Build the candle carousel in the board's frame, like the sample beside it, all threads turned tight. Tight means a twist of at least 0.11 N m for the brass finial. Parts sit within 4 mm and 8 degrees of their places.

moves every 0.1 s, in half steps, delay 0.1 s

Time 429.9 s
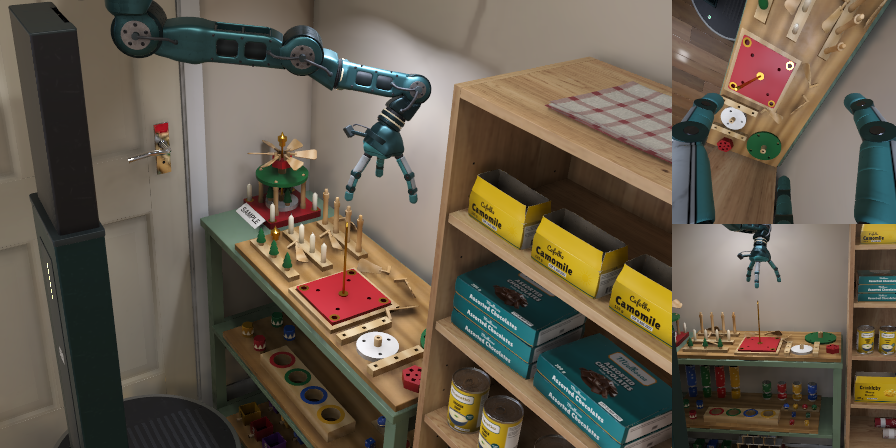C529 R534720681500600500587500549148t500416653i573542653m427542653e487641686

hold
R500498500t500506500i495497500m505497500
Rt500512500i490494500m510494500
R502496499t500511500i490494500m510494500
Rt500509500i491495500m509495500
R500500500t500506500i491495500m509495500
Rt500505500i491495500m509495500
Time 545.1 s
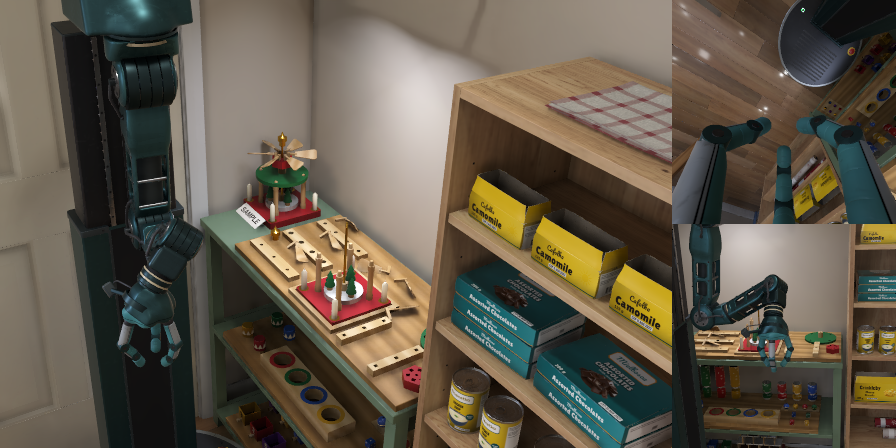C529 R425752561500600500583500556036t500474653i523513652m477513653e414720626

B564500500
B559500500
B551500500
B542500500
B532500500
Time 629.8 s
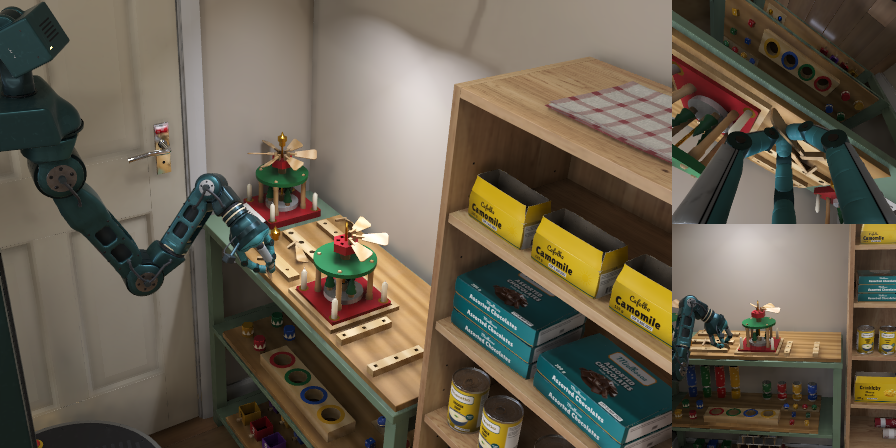C529 R469775677543589513449512585000t500494652i510506651m495503651e395774666

B496500492
R505504504 B504500492
R505504504 B507500483
B509500471
R499498498 B512500462
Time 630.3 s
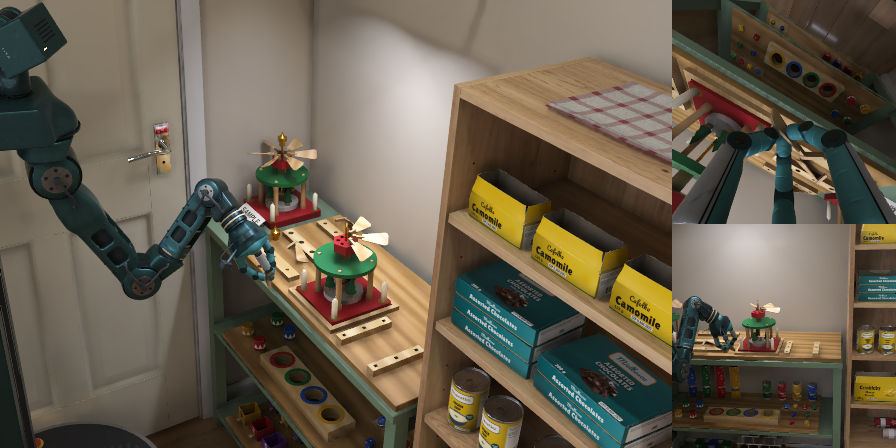C529 R470775670544589510454512588000t500494652i510506651m495503651e394774662

B515500453
B517499445
R504502498 B519499437
B521499432
B522499428
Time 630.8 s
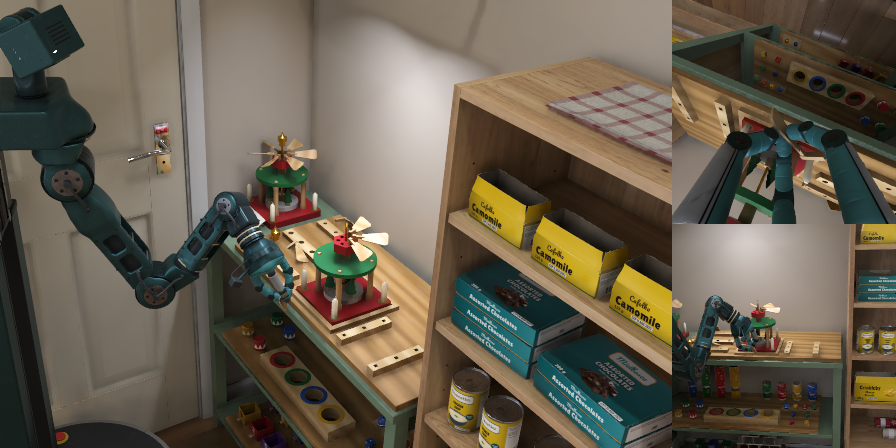C529 R482775646545589502471512595000t500494652i510506651m495503651e405774654

R499500498 B524498422
B525498418
B527498415
B527498415
B527498415
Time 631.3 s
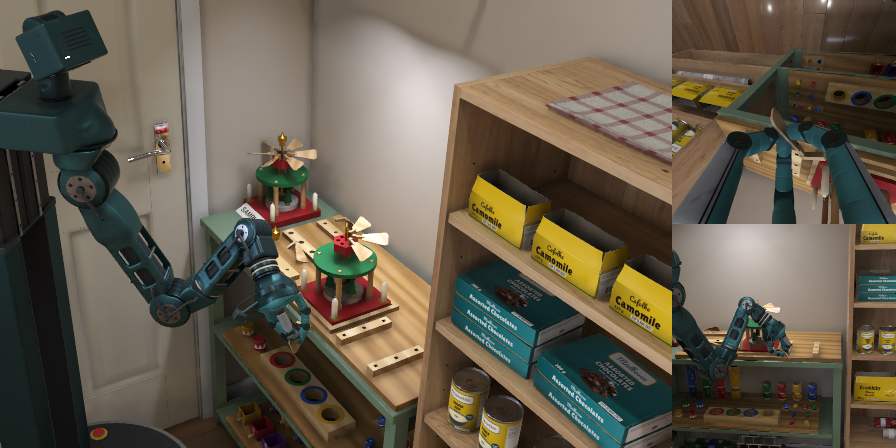C529 R490775607543589489500512599000t500494652i510506651m495503651e418774637

B526498416
B525498417
B524498421
B523498425
B522498431
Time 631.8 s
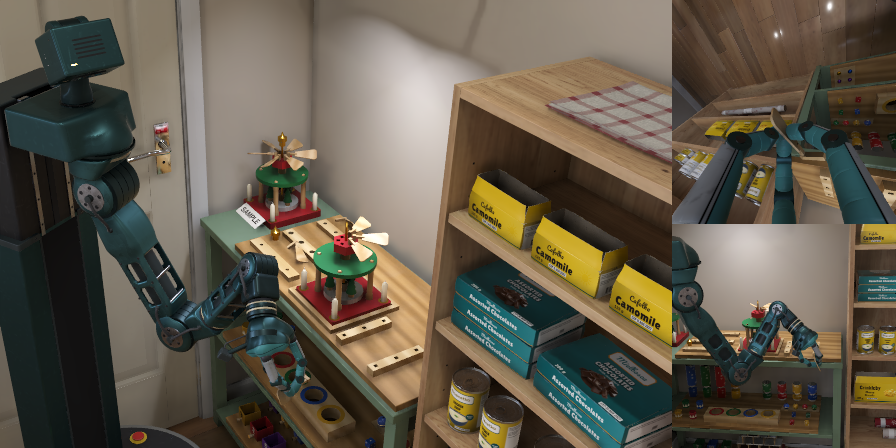C529 R487775566538589477529512595000t500494652i510506651m495503651e427774615

B520498438
B518499445
B515499453
B512499461
R501498502 B510499468
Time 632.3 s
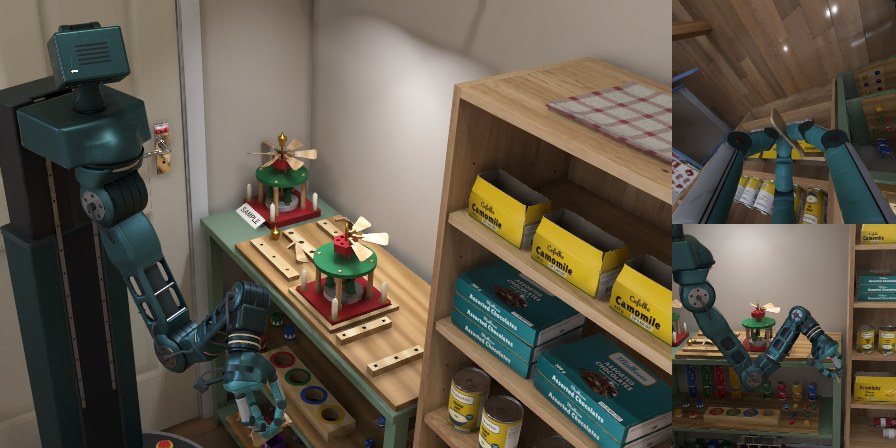C529 R477775539533589469548512587000t500494652i510506651m495503651e429774599

B507499479
R501500502 B504499488
R502500504
hold
hold
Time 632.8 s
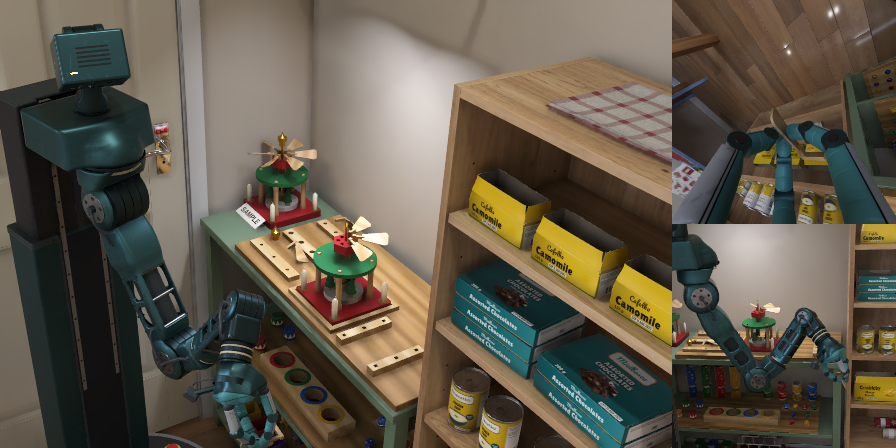C529 R474775532531589468553512584000t500494652i510506651m495503651e429774593

hold
hold
B500500500
hold
hold
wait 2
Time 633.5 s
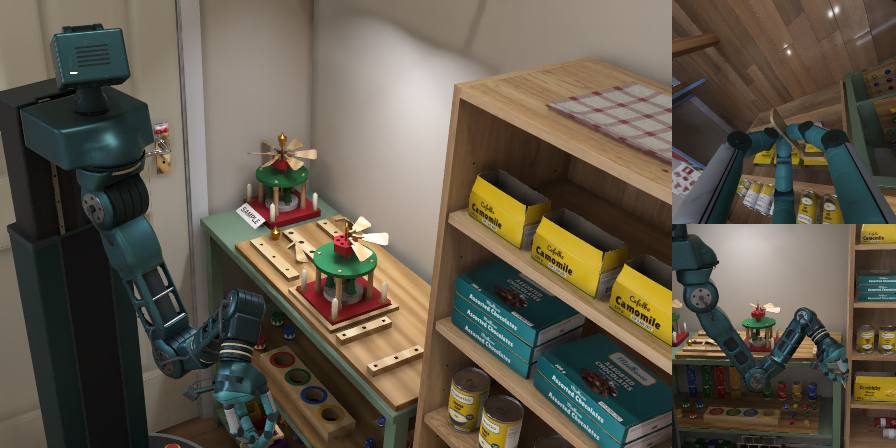C529 R474775532531589467553512584000t500494652i510506651m495503651e429774593

R523498522501496502500
R549496544499494503500
R578504565500492504500
R596514576500492504500
R606520582500490504500
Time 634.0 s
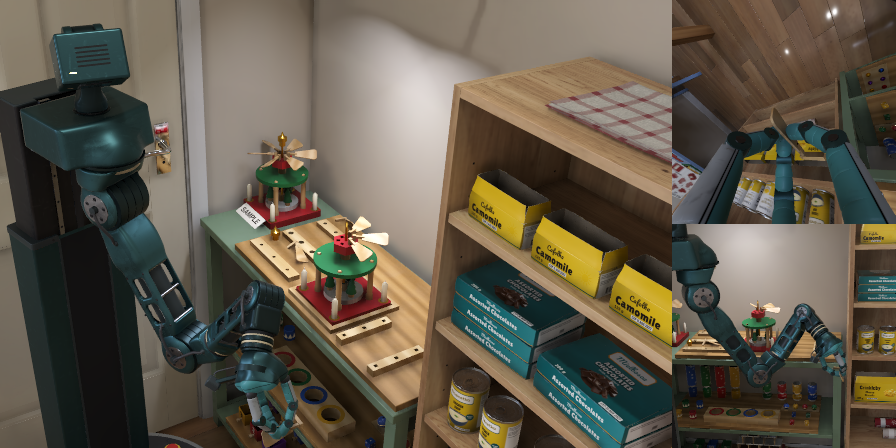C529 R486776542530590469549514586000t500494652i510506651m495503651e434772596

R604520583499490507500
R604516583500492509500
R604512583500494509500
R605508584500492509500
R604506587500492509500t500519488i481489486m520488484
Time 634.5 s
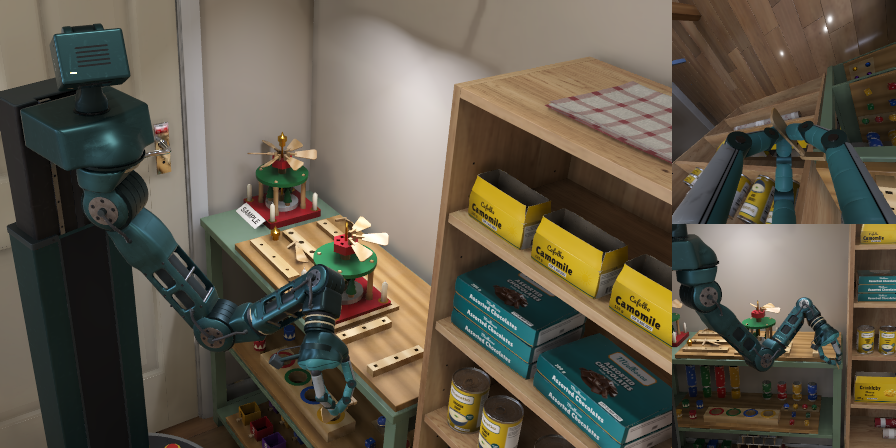C529 R513780565525592470541518589000t500494652i510506651m495503651e448766606

R601504586499492507500t500521487i478487484m523487482
R599504585498492505500t500523485i476486481m525486479
R590506583500492504500
R578508574501492502500
R555510552i476486482
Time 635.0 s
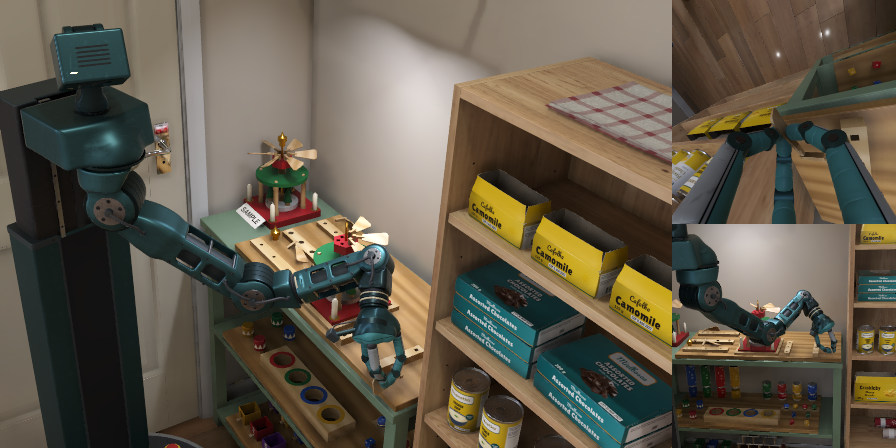C529 R538782587521593471534521592000t500494652i509505650m495503651e466749618

R536512533500496500500
R518510516
R508508507502498499500t500518489i482490488m519489486
R503506501t500516490i484490489m518490487
hold
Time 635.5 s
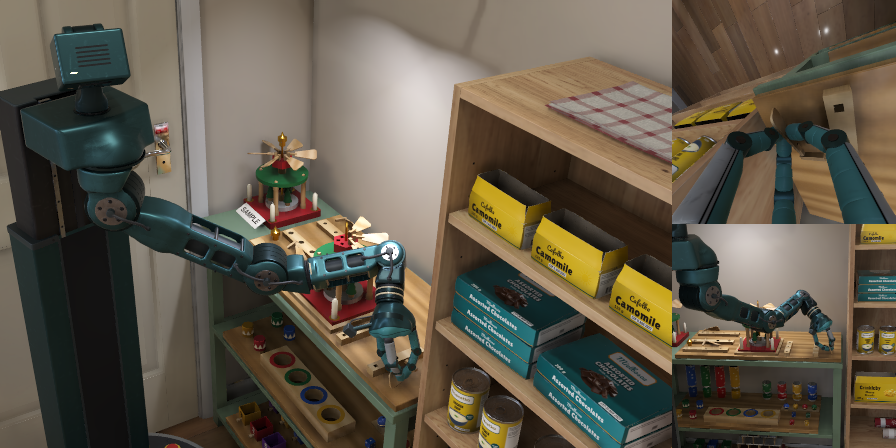C529 R545784594522593471532521593000t500494652i509505650m495503651e472740622

hold
hold
hold
R499502503495494498500
R500504504488490495500
R500506504485490492500
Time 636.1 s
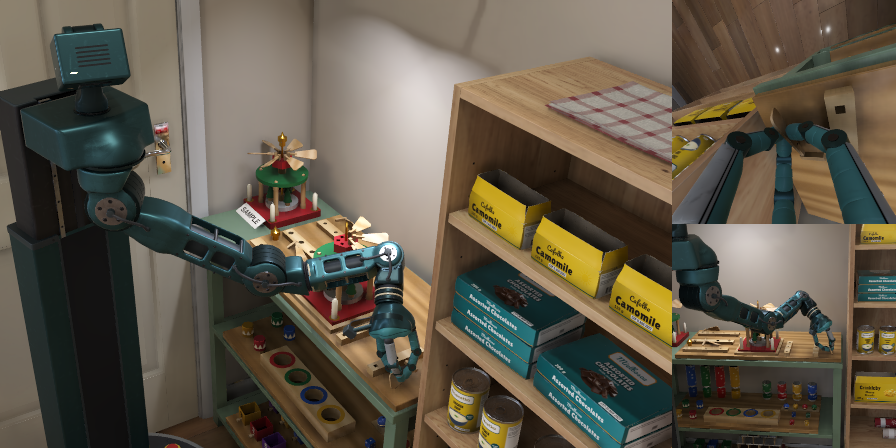C529 R545785594524592470529523593000t500494652i510506650m495503651e471741622

R500504504485490492500
R500504504487490493500
R501506502490492494500
R500506500
R500508500
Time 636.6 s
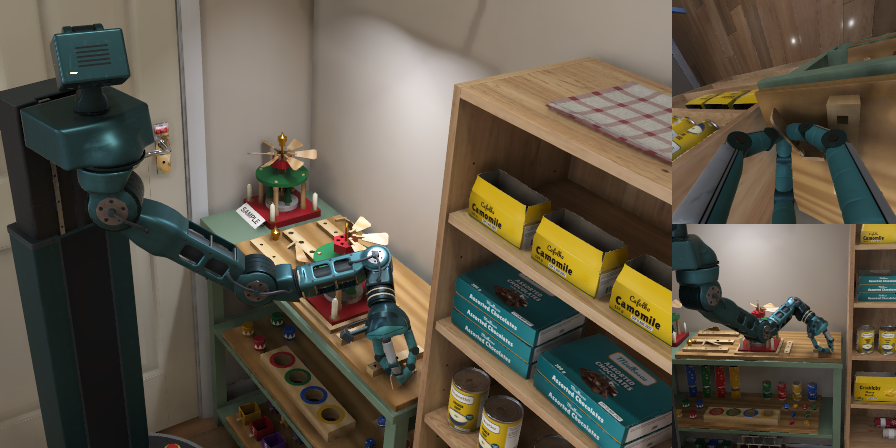C529 R545786594532587462524532592000t500494652i510506650m495503651e466748625

R500506500
hold
R500502500
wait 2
Rt500514492i485491491m515491489
Rt500504496i493496496m506497495
Rt500493499i502501500m494503500
Rt500489501i506503502m490506502
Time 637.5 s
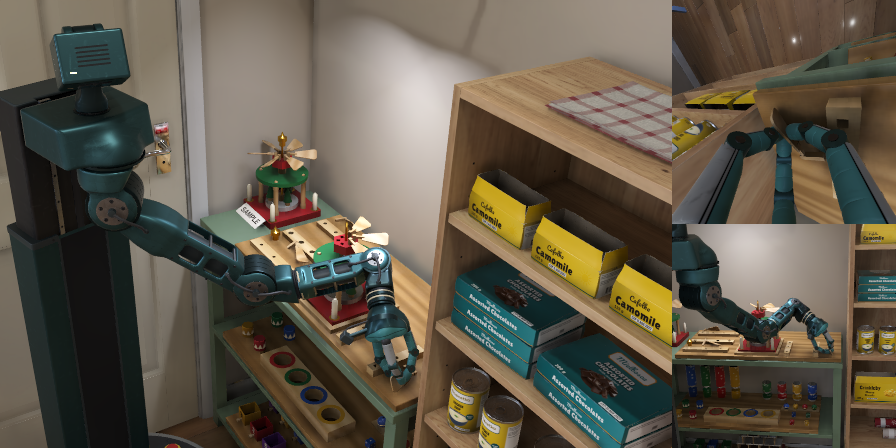C529 R545787594532587462524531592000t500493652i510506651m494503651e466749625

Rt500490501i506504502m490506502
Rt500493501i507504502m492505502
Rt500498500i507504502m497502500
Ri508505503m500500501
R496498505t500501500i508505503m501499500
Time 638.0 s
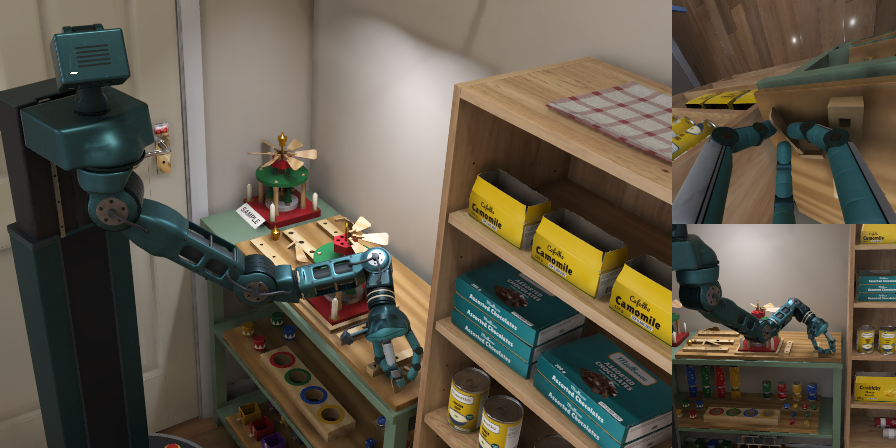C529 R545787594532587462524531592018t500481653i512507651m483510653e466749625

R493490508i509505503
R492484511
R492484511i507504502
R493486508
R494486506i504502501
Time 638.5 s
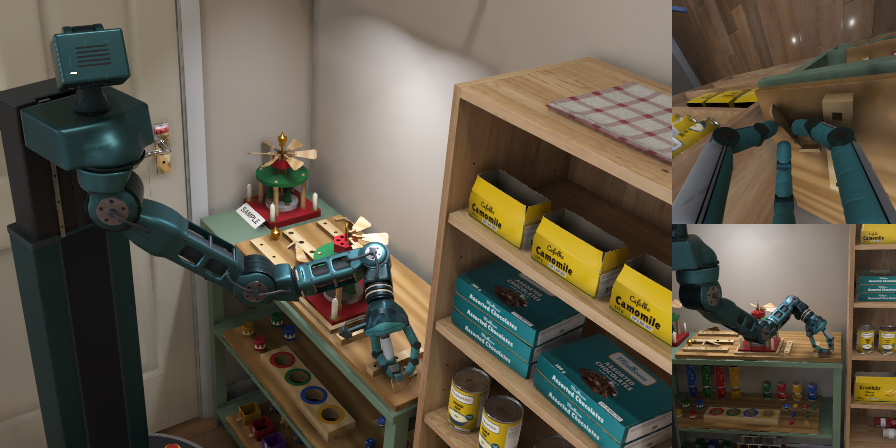C529 R544784596532587462524531592021t500482652i517510653m484509653e465749626

R492486502504498498500i502501501
R489486497509494495500i498499499
R486488491511490492500i495497499
R484488488517488489500
R482490484518486488500i497498499
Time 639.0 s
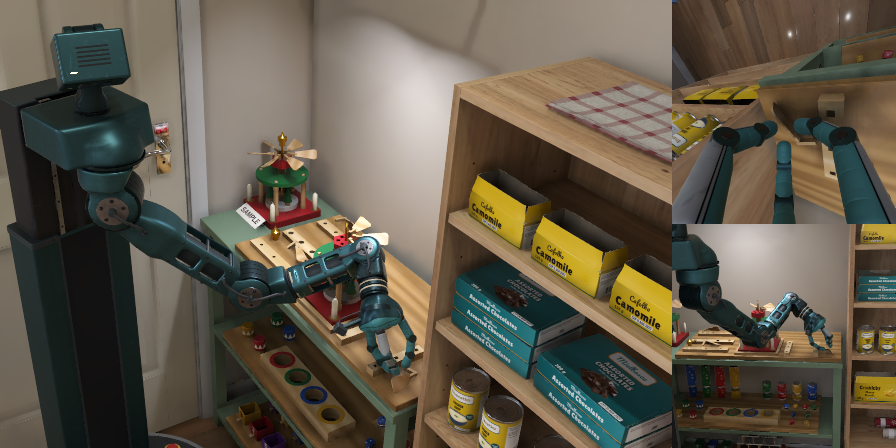C529 R542780596536588468521526594022t500482653i519511653m484509653e462754624

R483492482520484487500
R486494487517486489500
hold
R499498498
hold
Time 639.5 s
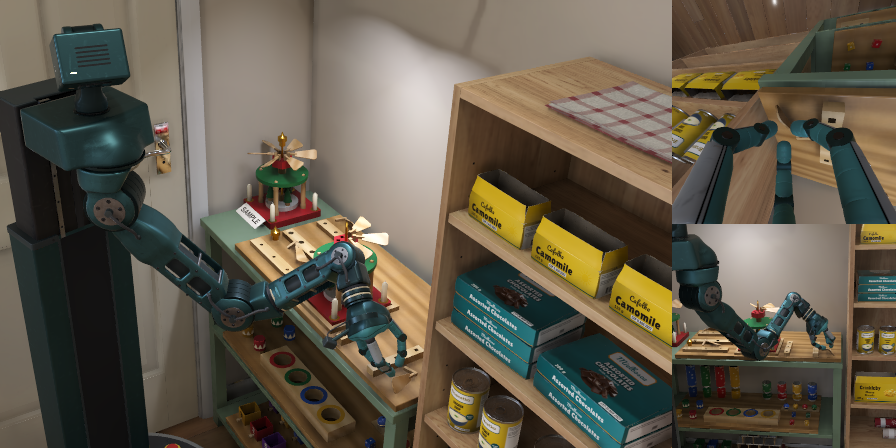C529 R539779593547587485512510599020t500482653i516509652m484509653e455761618

R500500500
R504510495501500497500
R512530489505498493500
R517540486505498493500
R518536490
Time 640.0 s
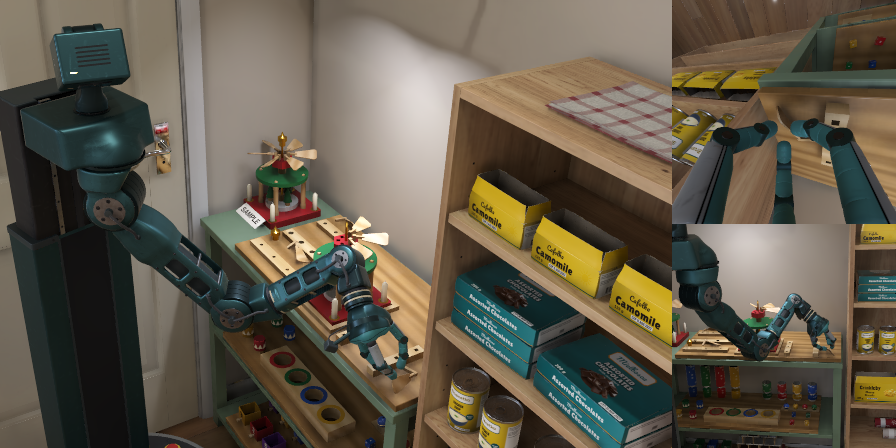C529 R540781593549586487511509599020t500482653i516509652m484509653e454762617

R513522495
R506510499
hold
hold
Rt500505500i496497500m505497500
hold
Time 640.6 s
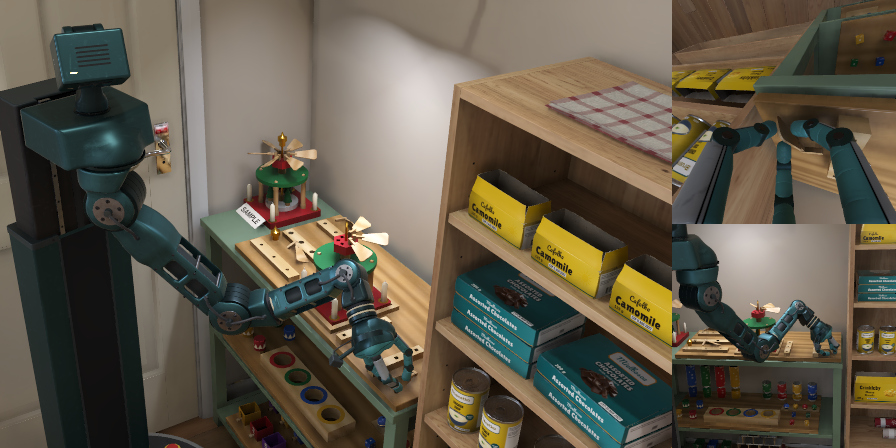C529 R543786591550586488511508599020t500482653i516509652m484509653e454762616

Rt500505500i496497500m505497500
Rt500505500i495497500m505497500
Rt500505500i495497500m505497500
Rt500505500i495497500m505497500
Rt500506499i500500499m501499499
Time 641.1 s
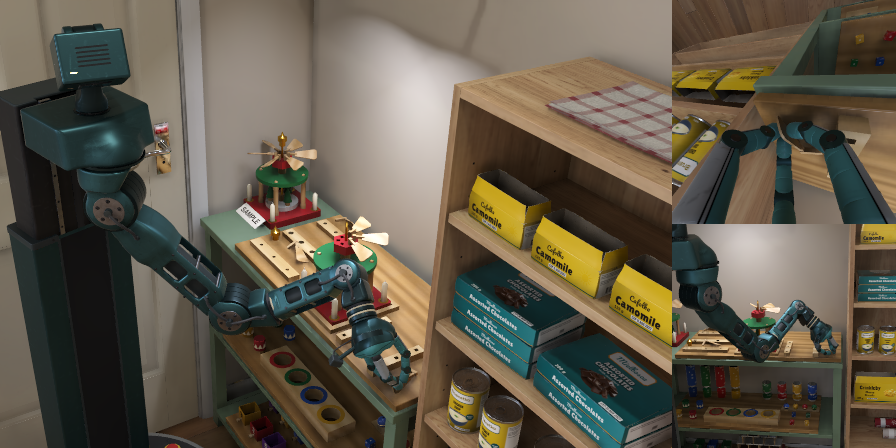C529 R543786591550586488511508599006t500489653i510506653m491505653e454762616

Rt500505497i492495495m507496495
Rt500513492i481489487m518490487
Rt500520486i471483478m527485479
Rt500521486i470483477m527484478
Ri470483476
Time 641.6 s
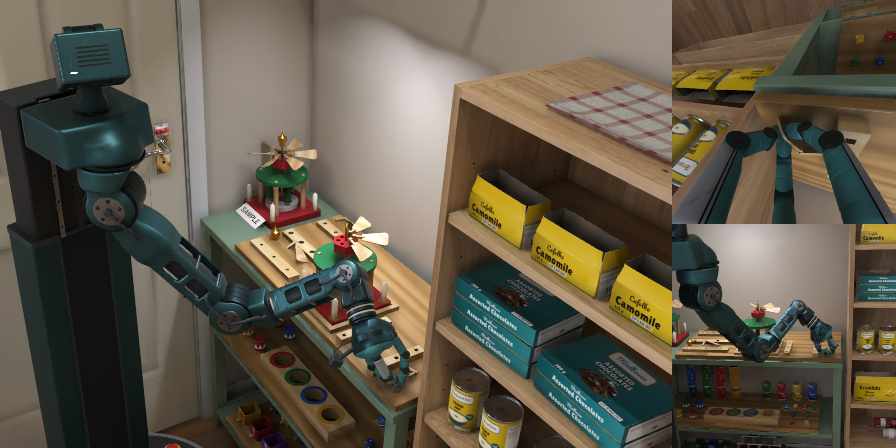C529 R543787591550586488511508599000t500493651i509505653m494503651e454762616

hold
hold
R492470507497500495500
R483442518491498487500
R462432548478492468500
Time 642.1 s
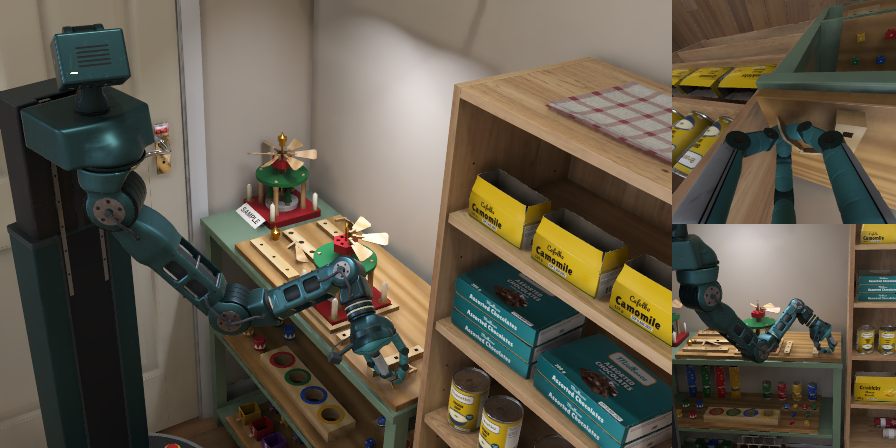C529 R542782592553584487511509599000t500494651i509505653m494503651e454762617

R442436577465488453500
R427438592460488442500
R423440594458488439500
R424440591460488440500
R425438588462488439500
